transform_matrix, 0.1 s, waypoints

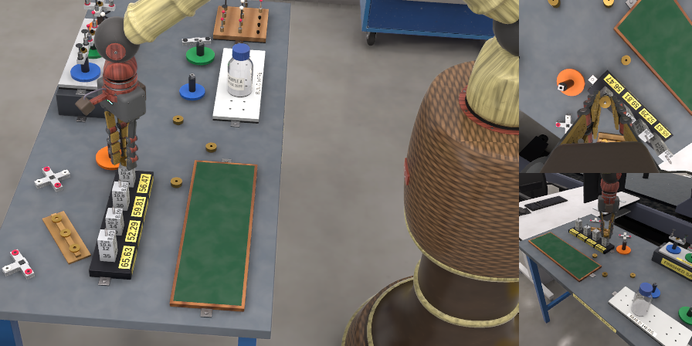R 784 61 90, 0 0 -100, -70 71 0, 21. Camera 529 1379 1231, -1 -75 -66, -100 -3 4
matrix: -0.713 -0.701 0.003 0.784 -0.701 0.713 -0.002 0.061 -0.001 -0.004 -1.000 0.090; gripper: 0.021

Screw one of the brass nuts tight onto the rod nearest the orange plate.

matrix: -0.949 -0.316 0.006 0.784 -0.317 0.949 -0.004 0.060 -0.004 -0.006 -1.000 0.091; gripper: 0.031
